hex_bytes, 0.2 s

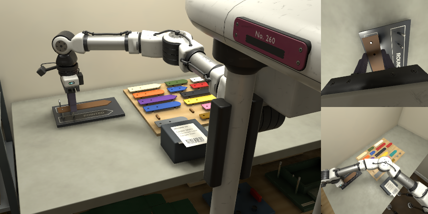R -301 558 1103, 1 100 0, -37 0 93, 39. Base. Camera 620, 0 45 89, 100 -1 0

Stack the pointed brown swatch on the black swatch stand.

7FF806834800800800BB6800800800
